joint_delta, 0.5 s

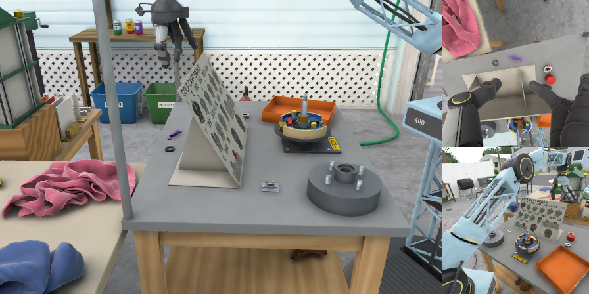R joints 29 53 -11 40 9 89 95, 801 -478 267, -1 1 -100, -66 -75 0, 56, tips 0 -41 176, 30 125 157, 0 38 178, -30 125 157. Torso joints 449. Base. Camera 1135 708 555, -35 -83 -44, -92 39 -1

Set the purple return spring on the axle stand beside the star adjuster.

R487525489618516354546501t500500500i500500500m500500500r500500500 B500500500
